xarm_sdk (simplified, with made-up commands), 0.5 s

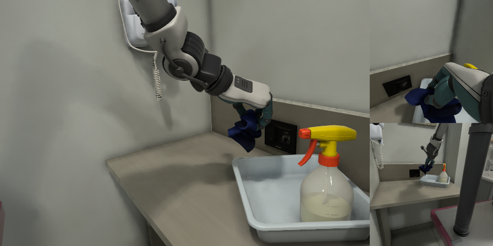R 904 116 181, 44 32 -84, 67 -74 7, 8, tips 15 27 125, 22 50 125, 2 50 127, -13 47 120. Camera 464 -328 362, 47 84 -29, 86 -51 -8
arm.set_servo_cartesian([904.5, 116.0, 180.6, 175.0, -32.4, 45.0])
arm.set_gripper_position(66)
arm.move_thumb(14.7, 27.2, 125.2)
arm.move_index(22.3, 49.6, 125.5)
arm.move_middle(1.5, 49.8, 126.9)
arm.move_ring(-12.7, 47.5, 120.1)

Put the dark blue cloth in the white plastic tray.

arm.set_servo_cartesian([932.3, 67.8, 105.2, 174.8, -32.4, 44.1])
arm.set_gripper_position(5)
arm.move_thumb(18.8, 65.3, 110.0)
arm.move_index(18.1, 29.1, 115.3)
arm.move_middle(5.3, 37.8, 119.6)
arm.move_ring(-12.3, 45.9, 119.4)
